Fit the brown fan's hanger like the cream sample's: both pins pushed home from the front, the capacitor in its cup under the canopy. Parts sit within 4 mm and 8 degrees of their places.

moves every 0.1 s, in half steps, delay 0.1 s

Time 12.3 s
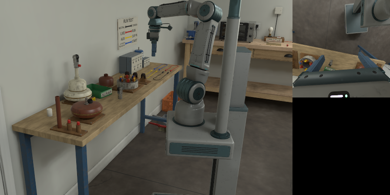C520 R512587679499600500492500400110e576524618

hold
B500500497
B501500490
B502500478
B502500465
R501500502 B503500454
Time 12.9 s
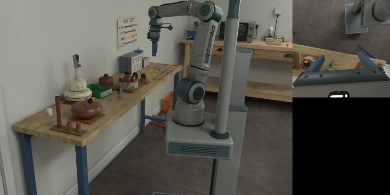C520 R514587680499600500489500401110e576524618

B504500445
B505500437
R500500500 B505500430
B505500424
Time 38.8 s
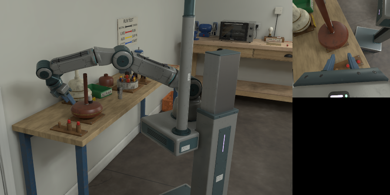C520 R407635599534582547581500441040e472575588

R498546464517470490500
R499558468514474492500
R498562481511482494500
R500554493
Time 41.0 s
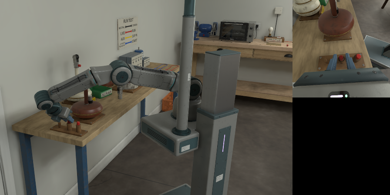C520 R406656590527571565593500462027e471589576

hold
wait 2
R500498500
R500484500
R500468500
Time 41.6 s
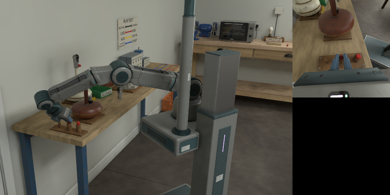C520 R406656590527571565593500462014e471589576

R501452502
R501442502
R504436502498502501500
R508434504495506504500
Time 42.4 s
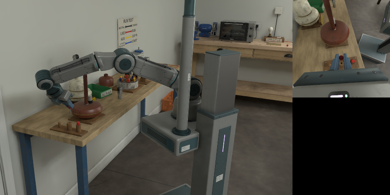C520 R409636592529577557589501454014e475574581

R529494518475528517500
R528496517476528518500e534436532
R528498517479528518500
R526500515479528518500
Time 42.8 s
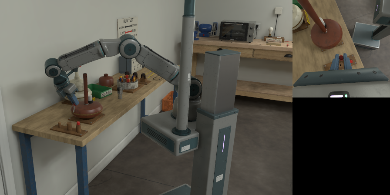C520 R415635596529588537577501437014e481559589

R524502519480528520500
R524502519481530522500
R523502518482528523500
R522502519482528523500
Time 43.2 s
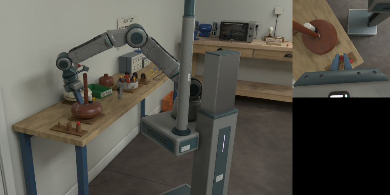C520 R420635599522596518563501422014e489548596

R522504519484528525500
R522504519485528524500
R522506519487528525500
R520506520488528527500
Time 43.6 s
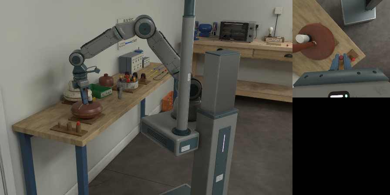C520 R424636603507600504546500411014e499538602

R520506523491528527500
R520508520491528527500
R518510521493528528500
R520510523493528528500
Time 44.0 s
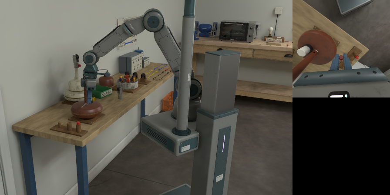C520 R428637607488599497527500404014e509532605

R520510523496528528500
R518510524496528528500
R518510524499528528500
R519512526499528528500
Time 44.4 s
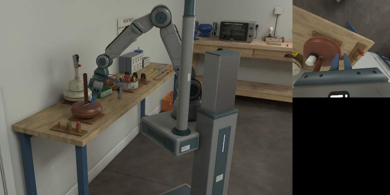C520 R432640611468595498507500400014e518527607

R521514524502528529500
R519514526505528529500
R518514524506528528500
R518514527506528528500
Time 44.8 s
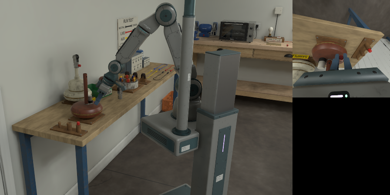C520 R436642617450586507487500401014e523525606

R513514530506528528500e487508470
R505514534508528527500
R490510533507520520500
R478506524506512511500
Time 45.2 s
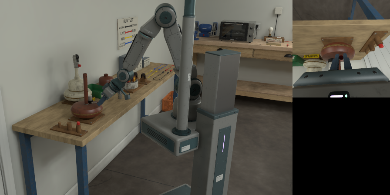C520 R439645623437575521468500405014e521527599

R479502516502506506500
hold
hold
hold
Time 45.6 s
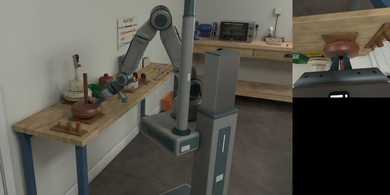C520 R435646626434570527462500407014e516529597

R494498505500498497500
R487496510499498496500
R484498512
R482500509
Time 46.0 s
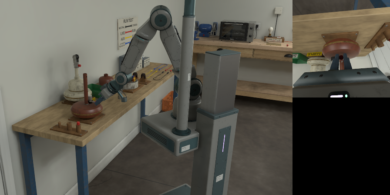C520 R434646627435571526463500407014e516529598

R479500508
R474498509
R473498511
R471500512
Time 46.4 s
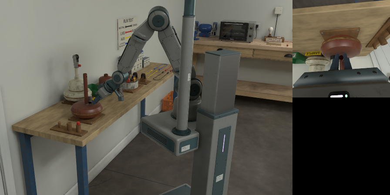C520 R430645629435572526463500407014e513530599

R474500512
R476500511
R486500505
R494500502
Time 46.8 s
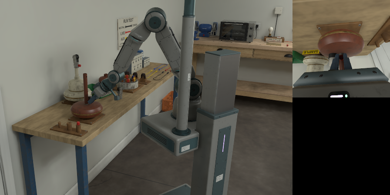C520 R424645631435572526463500407014e510531600

hold
hold
R498498501500500500510
R498498501500500500508
R498500501
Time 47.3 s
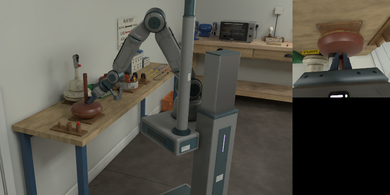C520 R424646631436572526463500407019e510532600

hold
R506496498
R518490491
R536482488
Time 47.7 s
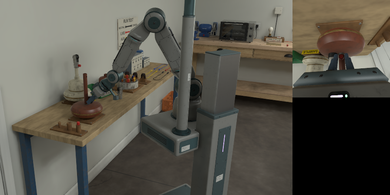C520 R424645631436572526463500407022e510532600

R552474486
R553472507500504503503
R539478538500508503500
R520488576501510502503
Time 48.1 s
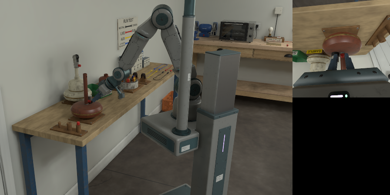C520 R433641630435571526463500407025e519527600

R503494603500512500500
R496496618501516502503
R494498622501516502500
R495498619501516502504
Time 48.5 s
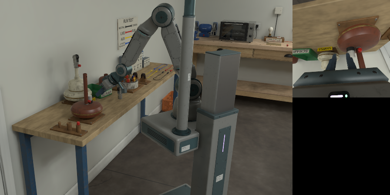C520 R435639649437571532454500411031e519527608

R493496620501516502500
R493496620501514502503
R493496620501514502500
R496496621501516502503
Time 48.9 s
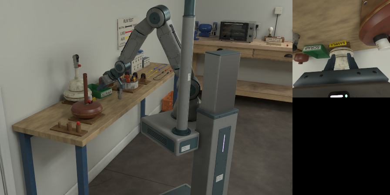C520 R433638673440570539445500416038e514529619

R495496619502516503500
R495498619502514503503
R496498621501516502500
R496496621501516502503
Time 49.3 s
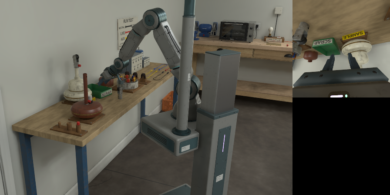C520 R432638698444568546437500423044e510533632

R494496618501514502500
R496496621503514500504
R496496621504516502500
R494496618502516503503
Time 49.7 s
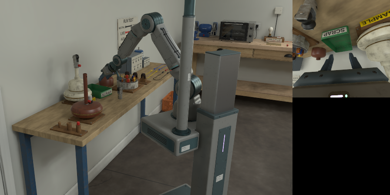C520 R431637723448568552429500430051e507539644

R494496618501516502500
R496496621501514502503
R495496619503514500500
R496498621504516502503
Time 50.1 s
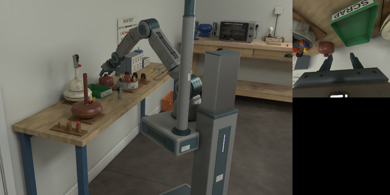C520 R429636747454567558422500438057e503548657

R495498619504516502500
R494498618502514503503
R495500616501514502500
R493514603503512500500
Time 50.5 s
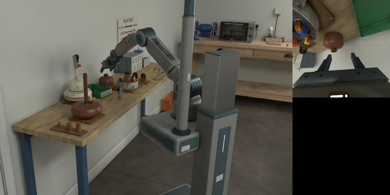C520 R428636771460565564415500447063e500563669

R488532584503510500500
R487542560
R489542536
R493528518
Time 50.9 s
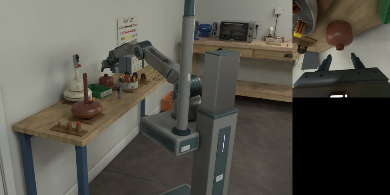C520 R426641789464565567412500453063e497583680

R495512506
hold
hold
hold
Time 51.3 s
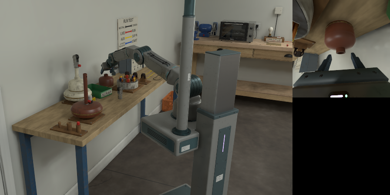C520 R426645792464564567412500453063e497589682

R498510504500502500500
R496518508
R494524509
R496518508
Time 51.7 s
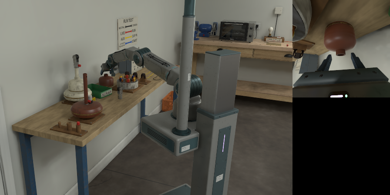C520 R425648793465565568412500453063e496592683

R498512504
R500504503
hold
R500500500500500500481
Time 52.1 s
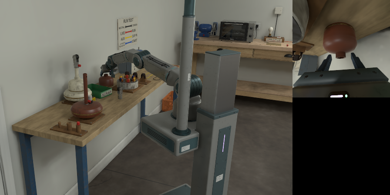C520 R424650794465564568411500453063e496596684

R500500500
hold
hold
R500500500500500500460
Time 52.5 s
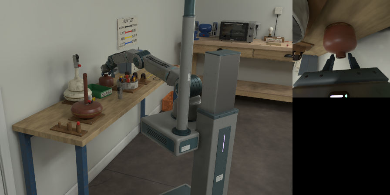C520 R425650794465564568411500453044e496596684

R500500500500500500460
R500500500500500500490
R500500500500500500490
R500496500500500500490
R500480500
R500460497
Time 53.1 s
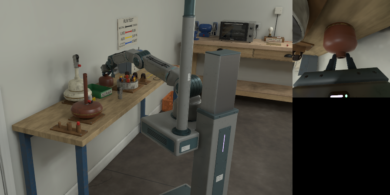C520 R424649794465565568411500453030e496596684

R499436486500494500500
R497422470500488500500
R497420442500480500500
R494432416500472500500
